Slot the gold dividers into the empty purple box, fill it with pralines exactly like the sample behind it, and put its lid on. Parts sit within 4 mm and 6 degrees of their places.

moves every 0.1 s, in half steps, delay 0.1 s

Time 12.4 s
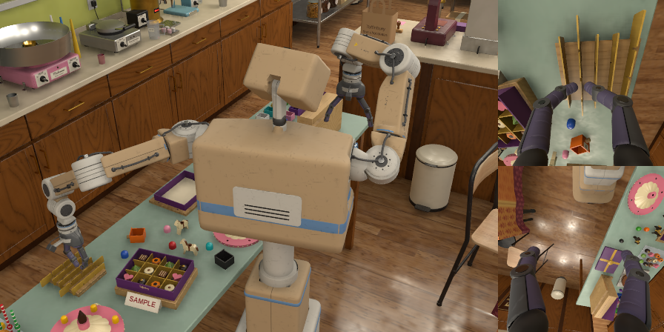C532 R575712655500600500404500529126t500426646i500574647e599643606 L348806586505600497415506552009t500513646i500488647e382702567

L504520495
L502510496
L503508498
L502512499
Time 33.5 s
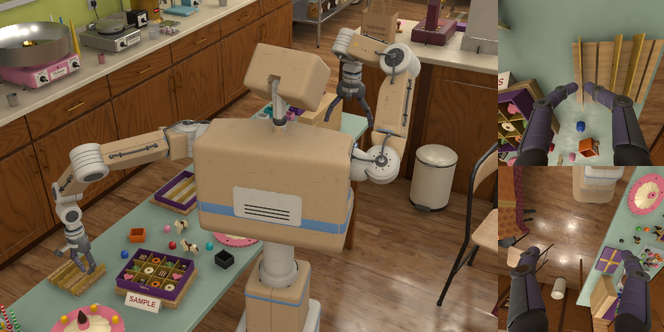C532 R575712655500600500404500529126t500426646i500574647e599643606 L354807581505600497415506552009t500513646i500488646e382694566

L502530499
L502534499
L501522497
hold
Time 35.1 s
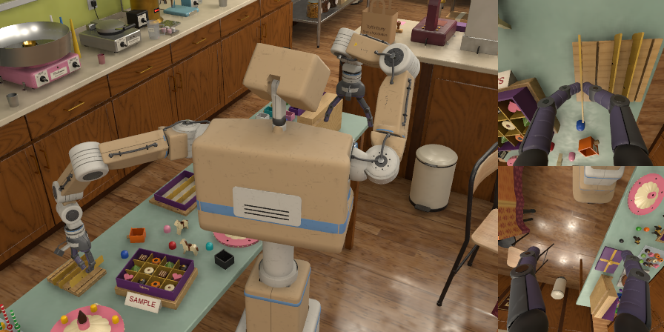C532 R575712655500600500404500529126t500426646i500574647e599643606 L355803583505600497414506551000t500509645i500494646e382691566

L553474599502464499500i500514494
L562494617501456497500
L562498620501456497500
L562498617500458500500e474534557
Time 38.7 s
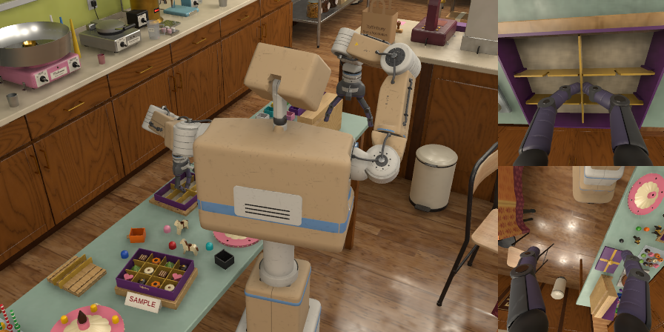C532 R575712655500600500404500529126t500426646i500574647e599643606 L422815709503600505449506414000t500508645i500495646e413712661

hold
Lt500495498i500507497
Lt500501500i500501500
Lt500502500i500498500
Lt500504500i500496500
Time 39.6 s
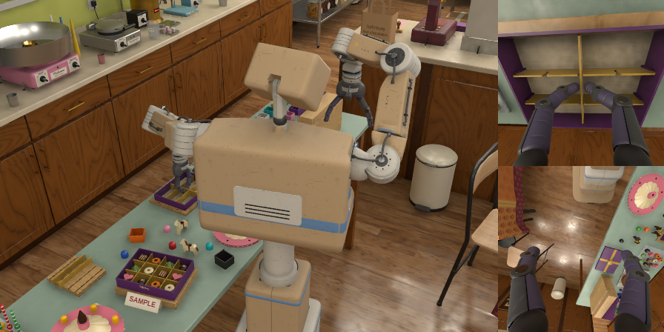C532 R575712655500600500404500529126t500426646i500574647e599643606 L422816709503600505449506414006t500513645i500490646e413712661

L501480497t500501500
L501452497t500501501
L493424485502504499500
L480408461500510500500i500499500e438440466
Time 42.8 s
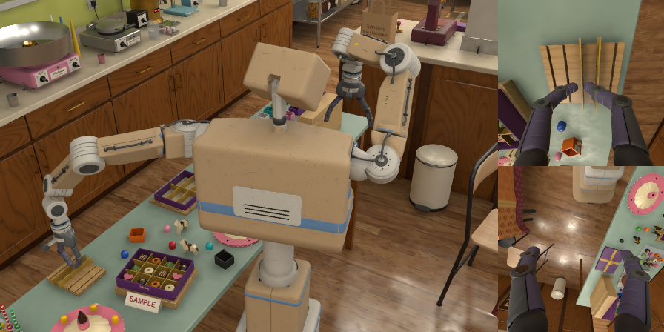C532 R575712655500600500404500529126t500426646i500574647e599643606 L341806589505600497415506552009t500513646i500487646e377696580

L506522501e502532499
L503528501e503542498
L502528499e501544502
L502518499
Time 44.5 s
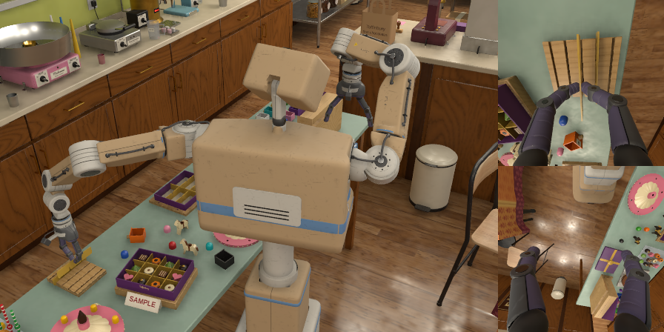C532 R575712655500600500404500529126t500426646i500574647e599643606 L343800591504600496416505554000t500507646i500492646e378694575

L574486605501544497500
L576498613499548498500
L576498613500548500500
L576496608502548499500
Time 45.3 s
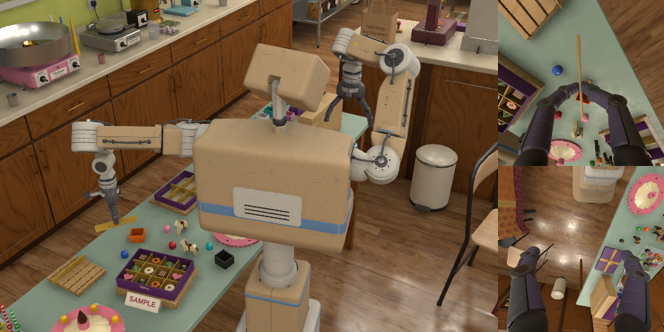C532 R575712655500600500404500529126t500426646i500574647e599643606 L372794634502600494463506593000t500506646i500492646e375690596

L576496608500546500500e511530607
L576496608500546500500e520532610
L578496612500548500500
L576498608500548500500
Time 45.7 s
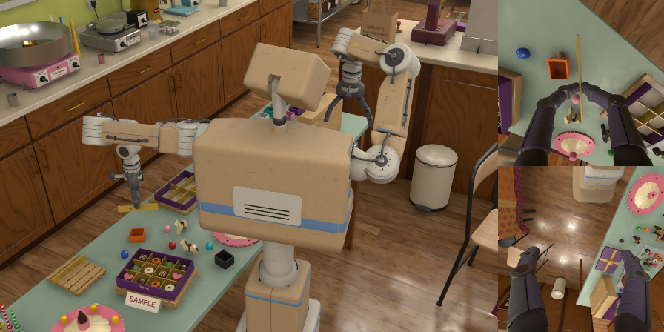C532 R575712655500600500404500529126t500426646i500574647e599643606 L388794657500600494496506600000t500506646i500492646e377695617

L576498608502548499500
L575496606503546501500
L574502605501544502500e578516607
L572512601501544502500
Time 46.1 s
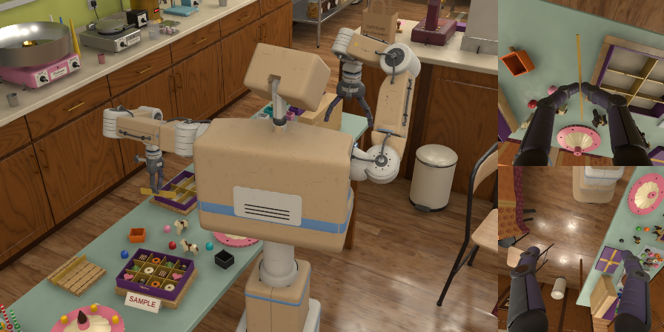C532 R575712655500600500404500529126t500426646i500574647e599643606 L403794680499600494530506595000t500506646i500492646e387701640

L557526582503534501500
L535546544501518502500
L515544516
L503522501502500499500
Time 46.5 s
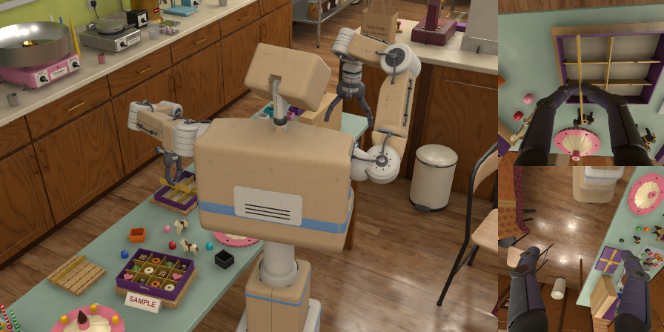C532 R575712655500600500404500529126t500426646i500574647e599643606 L415800697497600494552507585000t500506646i500492646e403705656

L500504496
hold
hold
L503502498
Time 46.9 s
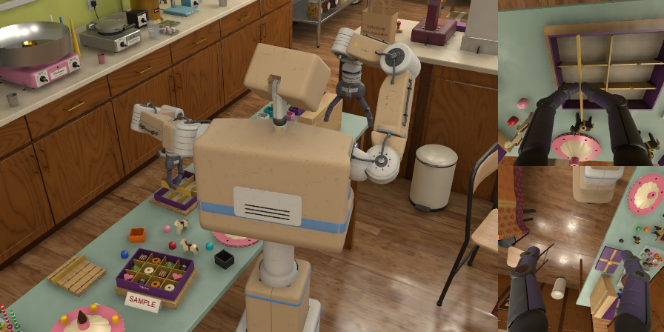C532 R575712655500600500404500529126t500426646i500574647e599643606 L415804698497600495552506585000t500506646i500492646e404707657

L503508498
L502518496
L501524497
L501530497
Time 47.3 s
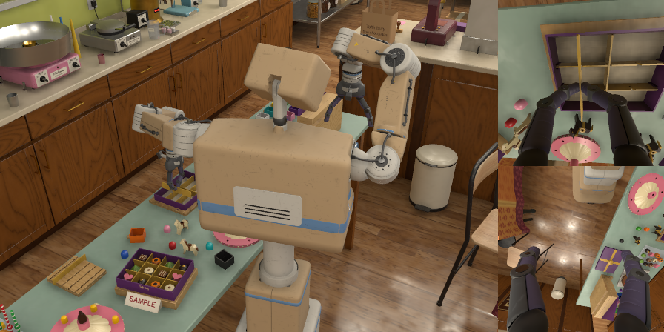C532 R575712655500600500404500529126t500426646i500574647e599643606 L416806698497600495552506585000t500506646i500492646e405708657

L501530497
L502528496
L502522496
L502510496
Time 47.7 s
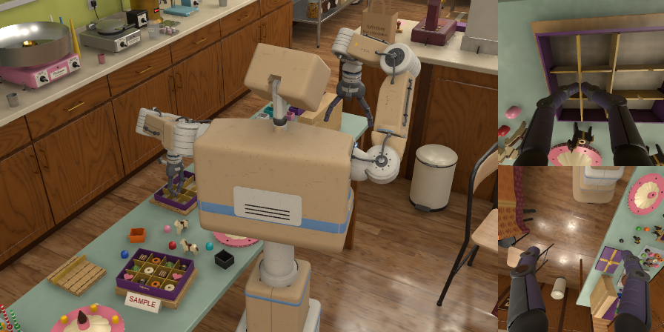C532 R575712655500600500404500529126t500426646i500574647e599643606 L415813698497600495552506585000t500506646i500492646e408712658

hold
hold
Lt500495498i500508497
Lt500499500i500501500
Lt500502500i500498500
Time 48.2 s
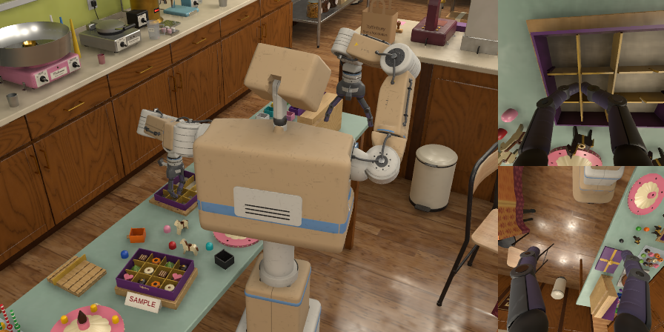C532 R575712655500600500404500529126t500426646i500574647e599643606 L416815698497600495552506585000t500507646i500492646e409713658

Lt500504500i500496500
hold
Lt500503500
Lt500503500
hold
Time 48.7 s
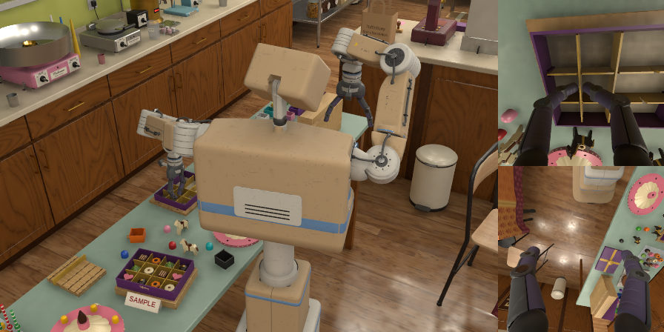C532 R575712655500600500404500529126t500426646i500574647e599643606 L416815698497600495552506585006t500511646i500488646e409713658

L501478497
L501450497
L492426484501496502500
L474412459502488503500
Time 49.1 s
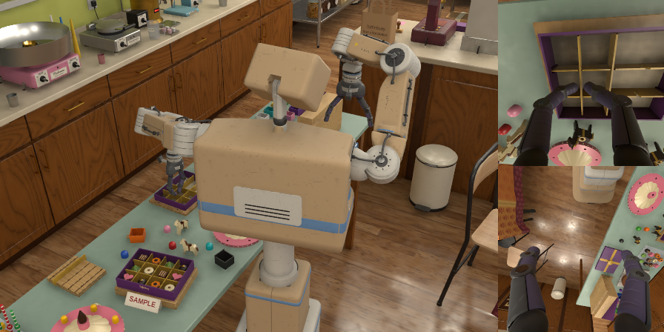C532 R575712655500600500404500529126t500426646i500574647e599643606 L415809698497600495552506585008t500513646i500488646e407711658

L450424430500476504500
L434458407502464506500
L425486394503456508500
L423496390501454509500
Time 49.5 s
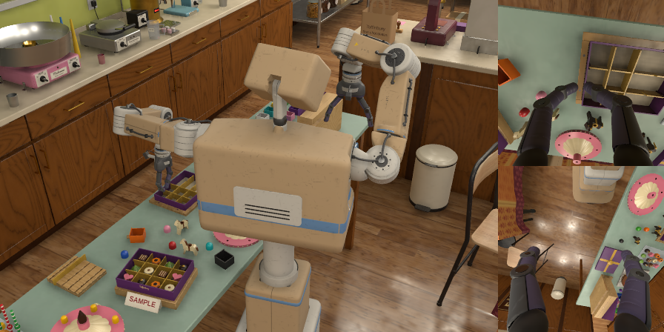C532 R575712655500600500404500529126t500426646i500574647e599643606 L404797683494600497534505594008t500513646i500488646e392703645

L422498393501454509500
L421498391499452510500
L421496391498452508500
L421496391498452508500
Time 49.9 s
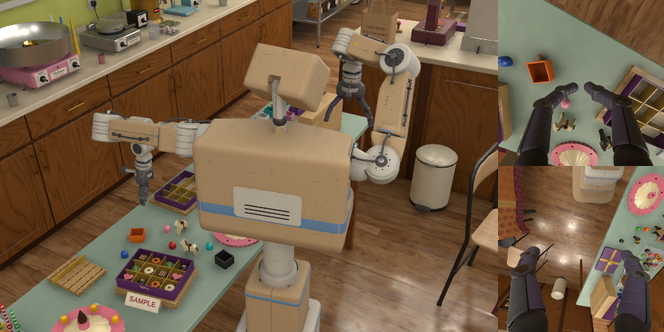C532 R575712655500600500404500529126t500426646i500574647e599643606 L388797662489599495501506600008t500513646i500488646e380699627

L421496391498452508500e478476421
L422498393498454508500e485480424
L424498395496454509500e491482434
L421496391496454509500e496480441
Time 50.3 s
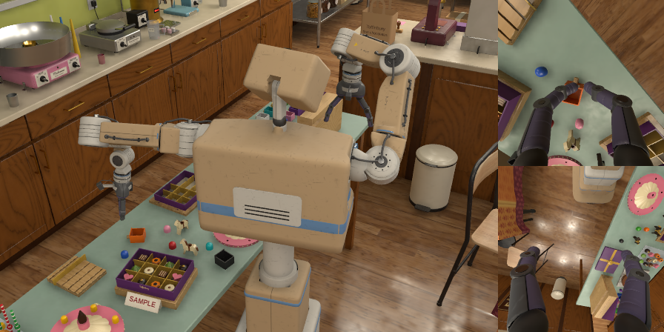C532 R575712655500600500404500529126t500426646i500574647e599643606 L371797639486598489467506594008t500513646i500488646e375693609

L424496395495454508500e499482446
L422496393495452508500e500488452
L422498393494454509500e501494461
L421496394494454509500
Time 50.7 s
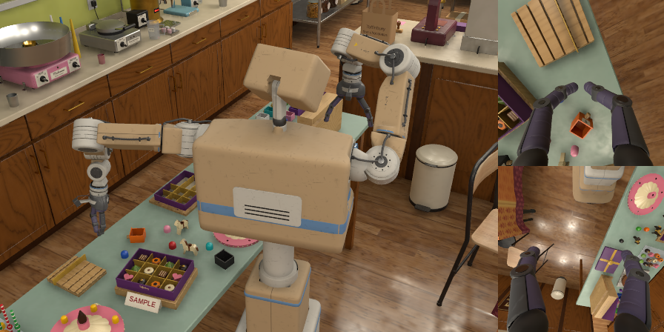C532 R575712655500600500404500529126t500426646i500574647e599643606 L354797618486597481437506578008t500513646i500488646e375689597

L421504394493454507500
L426514398493456507500
L443530422494468506500
L466546453e498548523
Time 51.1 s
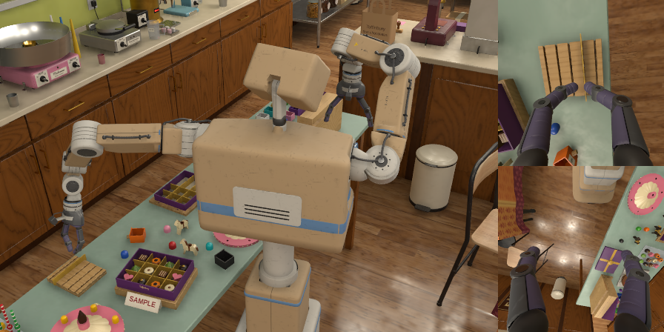C532 R575712655500600500404500529126t500426646i500574647e599643606 L338800596489595472416506553008t500513646i500488646e375690594

L487540483
L498520494
L502500496500500500500
L503496498
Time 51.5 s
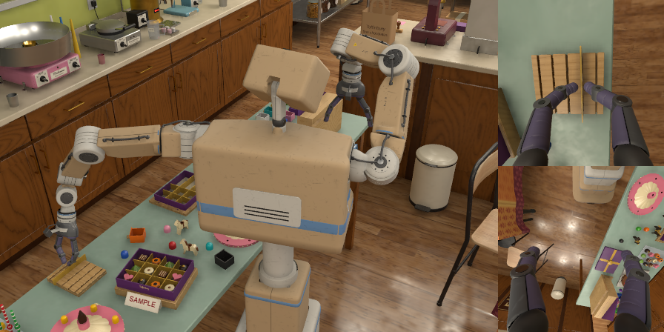C532 R575712655500600500404500529126t500426646i500574647e598644606 L335807593489595470414506551008t500513646i500488646e375697597

hold
hold
L494504502502500503500e502530480
L500518500501500502500e507562462
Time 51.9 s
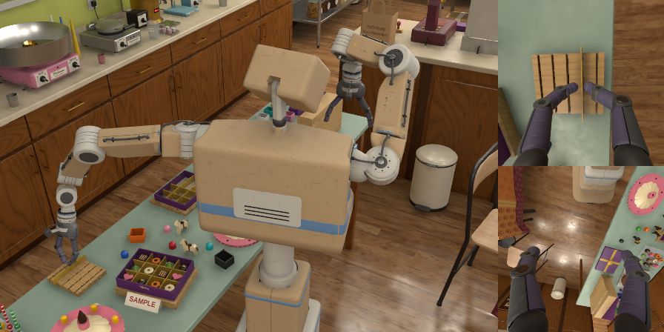C532 R575712655500600500404500529126t500426646i500574647e598644606 L335807593489595470414506551008t500513646i500488646e374697597

L511536498e511576472
L510538496e513574487
L504522500e508550497
L506508498
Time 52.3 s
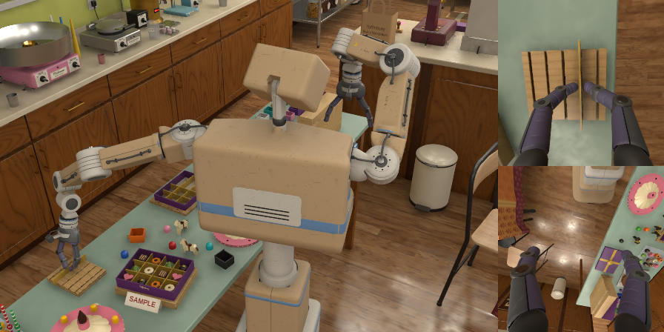C532 R575712655500600500404500529126t500426646i500574647e599643606 L335814593489595471414505550008t500513646i500488646e376710591

L503498498500500500500
L503498498
hold
Lt500496500i500505500
hold
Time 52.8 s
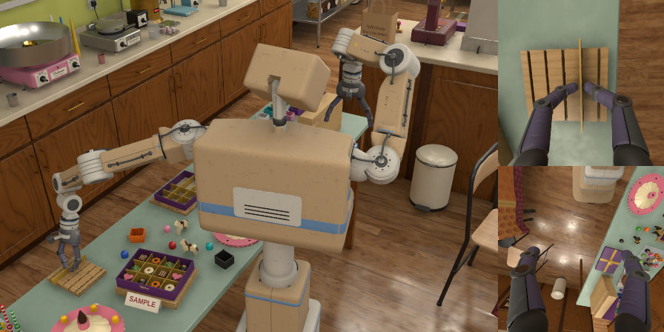C532 R575712655500600500404500529126t500426646i500574647e599643606 L335814593489595470414505550008t500513646i500488646e377713590

Lt500496500i500505500
Lt500496500i500505500
Lt500500501i500501500
Lt500497498i500506497
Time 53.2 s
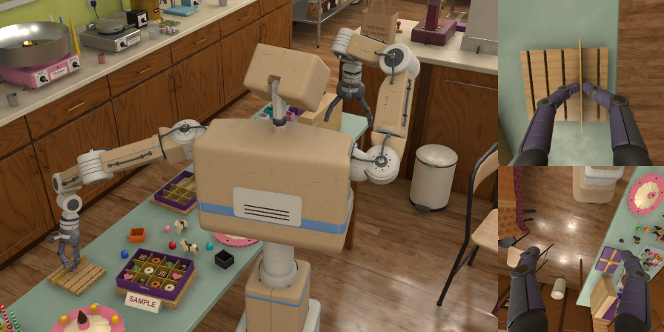C532 R575712655500600500404500529126t500426646i500574647e599643606 L335814593489595471414505550000t500509646i500492647e377713590

Lt500493496i500512493
Lt500490495i500516492
L503494498t500492496i500512494
L503468498t500491496i500513494e496486490
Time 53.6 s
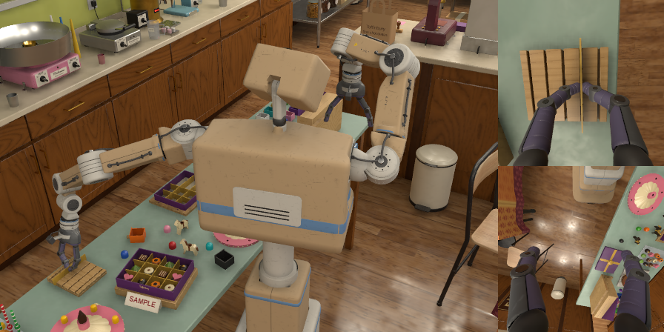C532 R575712655500600500404500529126t500426646i500574647e599643606 L336814593489595471414506550000t500508645i500494646e377713590

L504436500t500494498i500508497e495466477
L514410510500504500500t500496498i500507497e493448474
L525400529500510500500t500495498i500508496e493436481
L547432563500522500500t500493497i500510495e492434510
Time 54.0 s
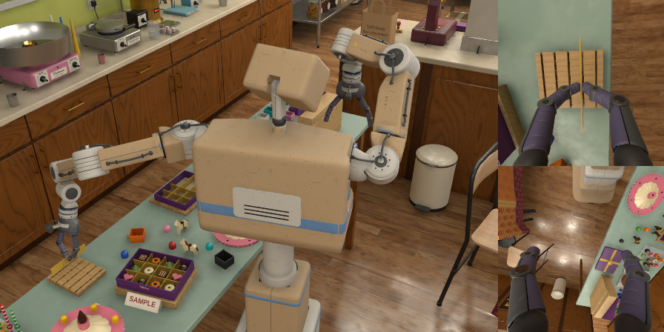C532 R575712655500600500404500529126t500426646i500574647e599643606 L337801595488595471415505552000t500508645i500494646e376706585

L568470592500532500500t500492496i500512494e489446542
Re498498501 L584494606499538498500t500491496i500513494e490464566
L583500604499538498500i500514494e496484571
L582498602499538498500t500491496i500514493e498494579
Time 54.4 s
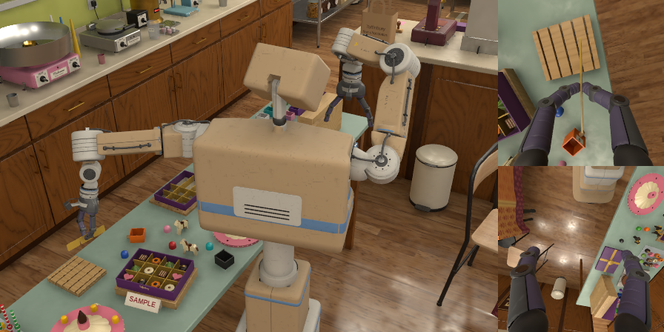C532 R575712655500600500404500529126t500426646i500574647e599643606 L351795614481595474429505570000t500508645i500494646e375695591

L582498602501540497500t500492497i500511495
L583498604502540499500t500496498i500506497
L583498604502538499500t500497499i500505498
L581496605502538499500
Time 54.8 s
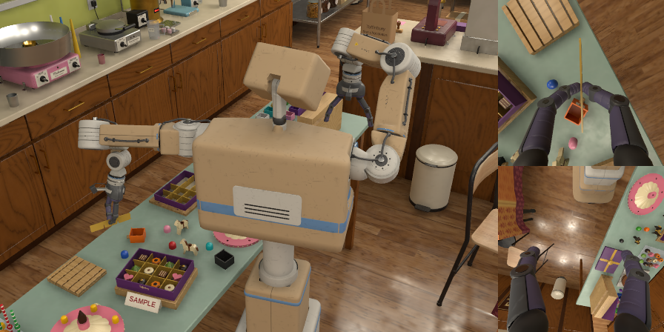C532 R575712655500600500404500529126t500426646i500574647e599643606 L367795636475595480451505587000t500508645i500494646e375695608

L577496603500538500500
L579496602500540500500
L581496605500540500500
L579496602502538499500
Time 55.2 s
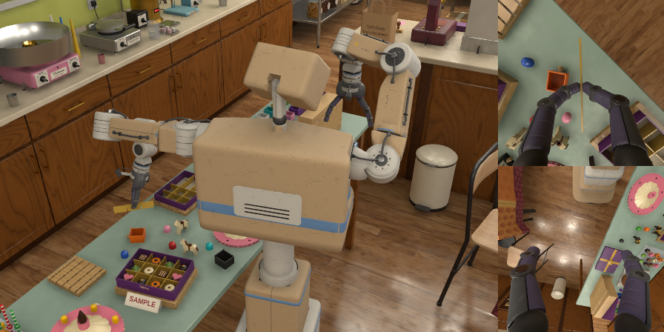C532 R575712655500600500404500529126t500426646i500574647e599643606 L383795658471595488478506597000t500509646i500493646e381698628

L582498602500538500500e560508595
L579498602500538500500e572498594
L579494606503540501500t500496498e578488590
L578494604503540501500e584492580
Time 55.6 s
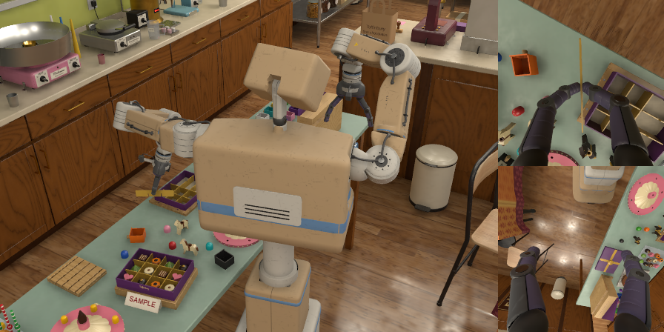C532 R575712655500600500404500529126t500426646i500574647e599643606 L400796680469595495505506600000t500509646i500493646e393700647

L577496603500540500500t500495498i500507497e587500570
L580496603500540500500i500506497
L579498602502540499500t500494498i500508497
L576506597503538501500t500493497i500510496
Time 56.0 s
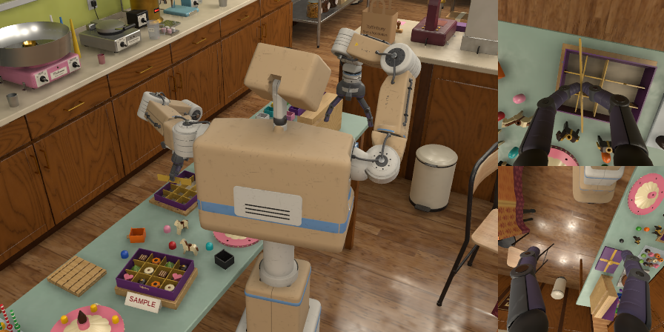C532 R575712655500600500404500529126t500426646i500574647e599643606 L416795703469595504533507594000t500508645i500493646e411699662

L571522590503534501500i500511495
L546538558502520499500t500492496i500513494
L524548527502508499500t500491496i500514493
L506534506
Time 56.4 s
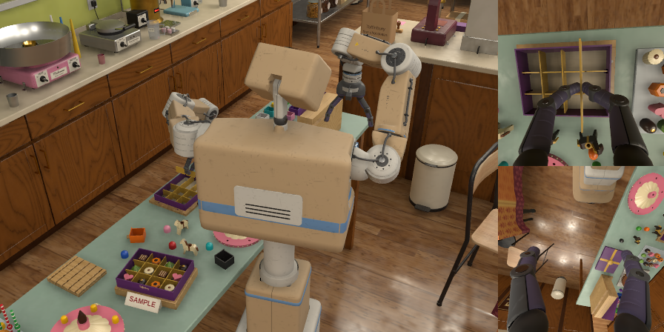C532 R575712655500600500404500529126t500426646i500574647e599643606 L428802719471595510550507586000t500508645i500494646e430705669

Lt500490496i500515493
Lt500492496i500512494
Lt500495498i500507497
Lt500496499i500506498
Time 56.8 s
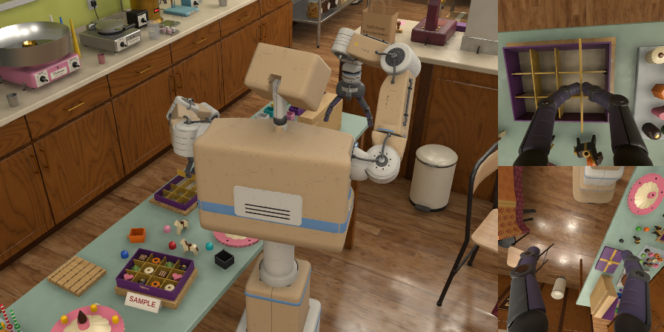C532 R575712655500600500404500529126t500426646i500574647e599643606 L428805720471595511551506586000t500508645i500494646e434708669

hold
Lt500496498
L500496493i500507497
hold
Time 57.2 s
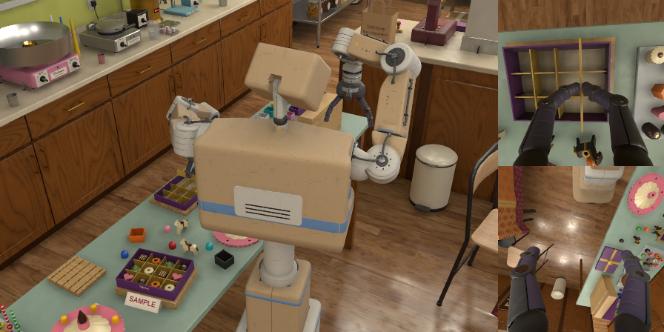C532 R575712655500600500404500529126t500426646i500574647e599643606 L429805720471595511550506586000t500508646i500493647e434708669

hold
hold
L500504496505500508500
L501512497510500515500
L502516496512500519500
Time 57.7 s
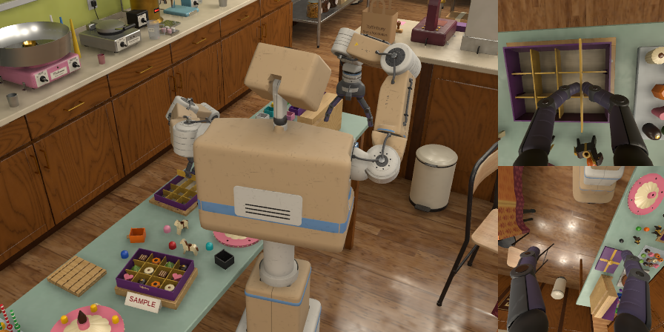C532 R575712655500600500404500529126t500426646i500574647e599643606 L428805719469594512550506586000t500508646i500493647e434709669

L502514496511500517500
L501512494508500512500
L500506496
L500510496
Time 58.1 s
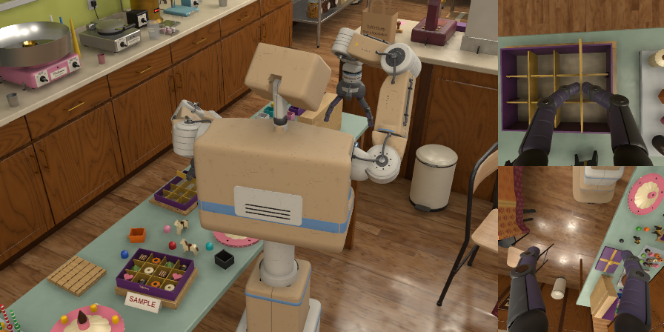C532 R575712655500600500404500529126t500426646i500574647e599643606 L428809720459589518550505587000t500508646i500493647e438712669

L500516496
L502520496
L502522496t500495498i500508497
L501520494t500494498i500510496
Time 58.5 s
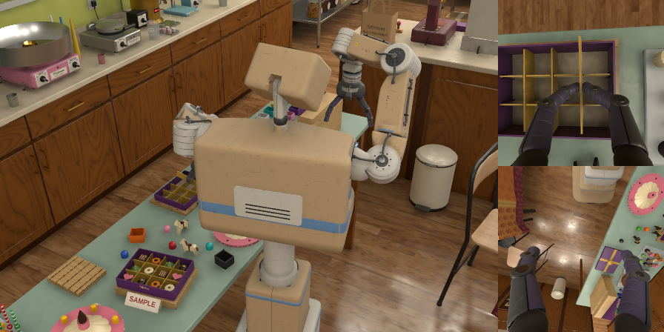C532 R575712655500600500404500529126t500426646i500574647e599643606 L428812720458589519549505587000t500508645i500493646e440715669

L500514496t500495498i500508497
Lt500496498i500507497
L500502496t500495498i500509496
Lt500494497i500511495
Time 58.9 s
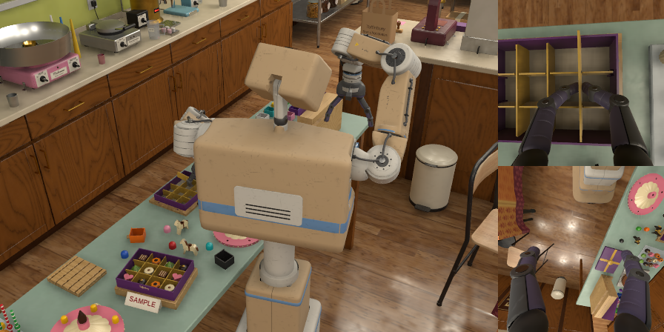C532 R575712655500600500404500529126t500426646i500574647e599643606 L428816720458589519549505587000t500508645i500493646e442718668

Lt500496498i500506497
L500492496t500495498i500508497
L500482496498498497500t500496499i500506498
L498470494496498493500
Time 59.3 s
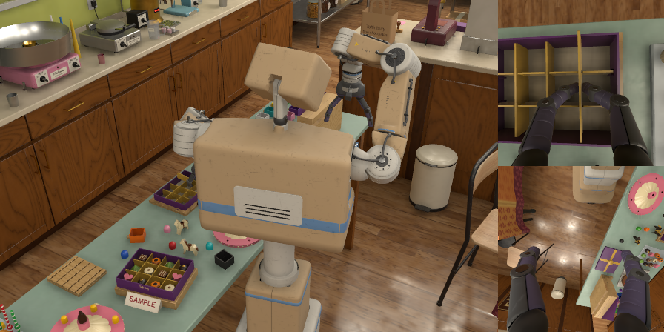C532 R575712655500600500404500529126t500426646i500574647e599643606 L428816720458589518550505587000t500508645i500493646e442718668

L498464494491496486500i500507497
L500464496491496482500t500494498i500509496
L500474496494496487500t500493497i500511495
Lt500492496i500513494
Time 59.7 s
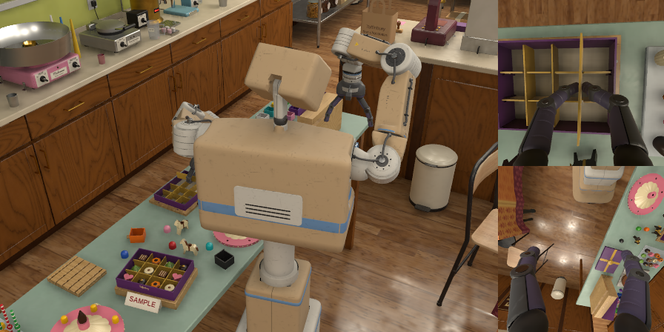C532 R575712655500600500404500529126t500426646i500574647e599643606 L428811719466593513548505588000t500508646i500493647e437713669

L503496493499500498500t500496498i500508497
Lt500497498i500507497
L501496494501500502500
L502500496504504510500
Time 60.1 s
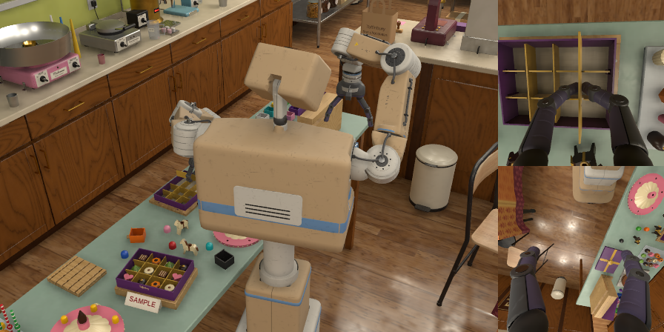C532 R575712655500600500404500529126t500426646i500574647e599643606 L429810719468594512548505588000t500508645i500493647e436712669

L507506496507506515500
L507506496508504512500
L504506495
L500510496
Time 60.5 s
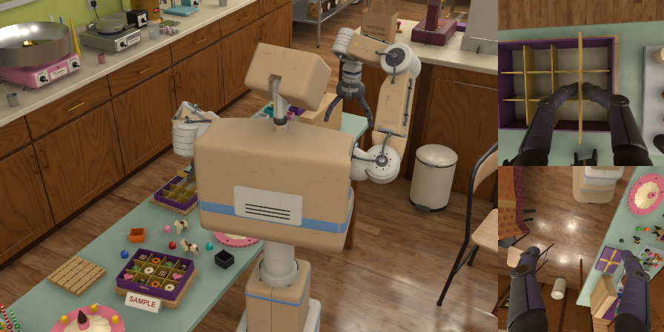C532 R575712655500600500404500529126t500426646i500574647e599643606 L429811719462591516549505587000t500508645i500493647e438714669

L500514496
L501514494
L501512494
L502506496
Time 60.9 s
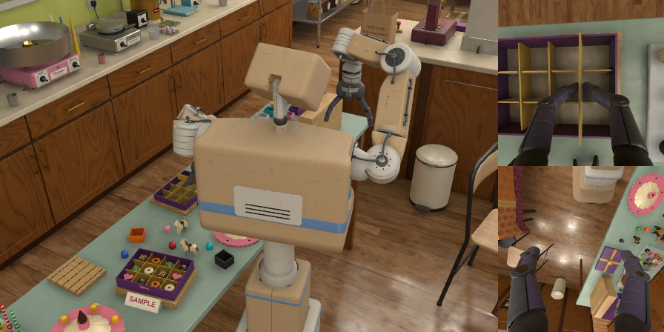C532 R575712655500600500404500529126t500426646i500574647e599643606 L429814719462591516549505587000t500508645i500493647e440716668

L501504494
L500500496
hold
hold
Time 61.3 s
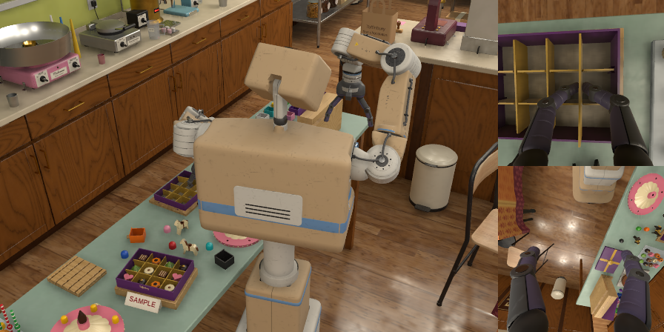C532 R575712655500600500404500529126t500426646i500574647e599643606 L429816719462591516549505587000t500508645i500493647e441718668

hold
L500486496502500503500
L498476494504500510500
L497472495510498520500
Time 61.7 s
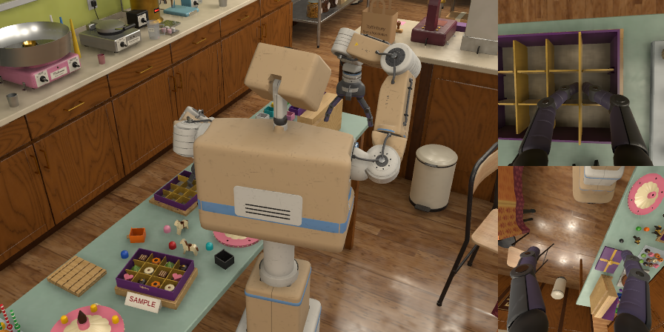C532 R575712655500600500404500529126t500426646i500574647e599643606 L429816719461591517549505587000t500508645i500493647e441718668

L498476497516496525500
L501484497513496520500
hold
hold
